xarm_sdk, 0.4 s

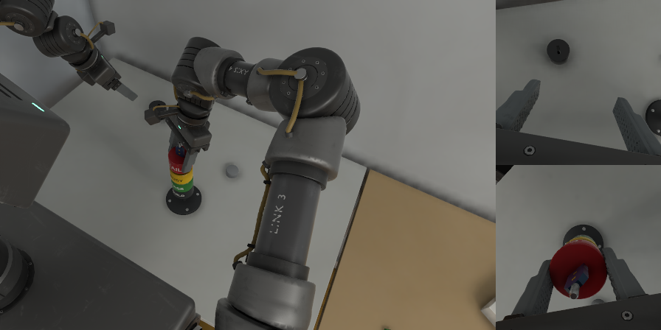R 441 79 201, -24 12 -96, 44 90 0, 54. L 541 326 224, 47 -18 -86, -37 -93 0, 84. Base. Camera 63 -226 863, 55 19 -81, 47 -87 11
right.set_servo_cartesian([441.4, 78.5, 200.8, 179.8, -15.3, 154.0])
right.set_gripper_position(419)
left.set_servo_cartesian([541.3, 325.8, 223.8, -179.7, -30.2, -22.0])
left.set_gripper_position(653)
base.move(0.0, 0.0, 0.0)

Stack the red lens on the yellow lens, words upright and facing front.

right.set_servo_cartesian([441.6, 78.6, 193.4, 179.8, -15.3, 153.5])
right.set_gripper_position(651)
left.set_servo_cartesian([541.0, 325.6, 224.0, -179.7, -30.2, -22.0])
base.move(0.1, 0.0, 0.0)
